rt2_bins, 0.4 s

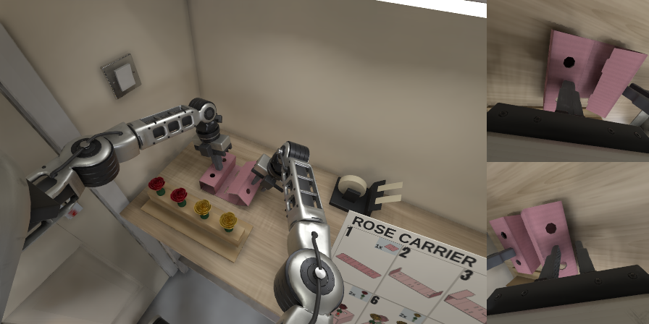R 618 -15 56, 5 38 -92, 3 -92 -38, 28. L 613 135 66, -6 -22 -97, 3 -97 22, 0. Camera 227 -150 655, 57 29 -77, 47 -88 2

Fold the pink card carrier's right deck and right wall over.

0 128 133 120 169 130 127 167 128 128 128 128 128 128 254
